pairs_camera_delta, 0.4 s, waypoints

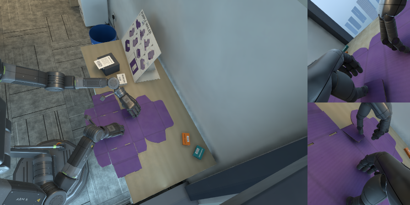R -239 178 1101, -15 49 86, 78 -48 40, 68, tips 15 6 124, 21 88 125, 4 91 125, -12 91 122, -27 90 109. L -132 72 1156, 21 64 74, -65 -47 60, 31, tips 15 -24 125, 21 -69 125, 4 -70 125, -12 -70 122, -28 -73 109. Base. Camera 1862, 14 -50 -86

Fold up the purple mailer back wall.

R: position x=-6 y=+12 z=+11 rotation rx=-1.5 ry=-0.8 rz=+0.9 grip=+2 thumb thumb_x=+0 thumb_y=-2 thumb_z=+0 index index_x=+0 index_y=+2 index_z=+0 middle middle_x=+0 middle_y=-1 middle_z=+1 ring ring_x=+0 ring_y=+0 ring_z=+0 little little_x=-1 little_y=+3 little_z=-1 | L: position x=-13 y=-30 z=-2 rotation rx=+6.7 ry=+1.7 rz=+10.4 grip=-9 thumb thumb_x=+0 thumb_y=-9 thumb_z=-2 index index_x=+0 index_y=+3 index_z=-1 middle middle_x=+0 middle_y=+2 middle_z=+0 ring ring_x=+0 ring_y=+4 ring_z=+0 little little_x=+0 little_y=+4 little_z=+0 | base forward=+0 left=+0 turn_left=+0.0
